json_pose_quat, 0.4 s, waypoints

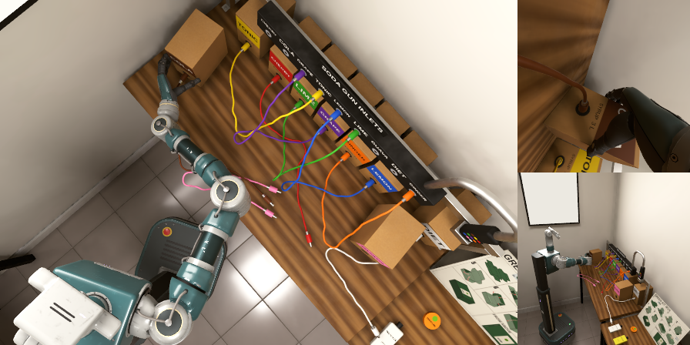R 731 103 97, 90 -35 -27, 36 93 -1, 96, tips 14 -7 125, 21 112 121, 4 112 123, -13 113 118, -28 106 100. Base. Camera 392 -263 1338, 8 2 -100, 33 -94 1
{"arm": {"position": [0.731, 0.103, 0.097], "rotation": [0.592, 0.146, 0.784, -0.114], "gripper": 0.096, "thumb": [0.014, -0.007, 0.125], "index": [0.021, 0.112, 0.121], "middle": [0.004, 0.112, 0.123], "ring": [-0.013, 0.113, 0.118], "little": [-0.028, 0.106, 0.100]}, "base": [0.000, 0.000, 0.000]}

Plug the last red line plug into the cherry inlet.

{"arm": {"position": [0.732, 0.095, 0.096], "rotation": [0.592, 0.154, 0.782, -0.120], "gripper": 0.076, "thumb": [0.016, 0.034, 0.126], "index": [0.020, 0.086, 0.128], "middle": [0.004, 0.087, 0.126], "ring": [-0.012, 0.107, 0.120], "little": [-0.028, 0.105, 0.101]}, "base": [0.000, 0.000, -0.001]}
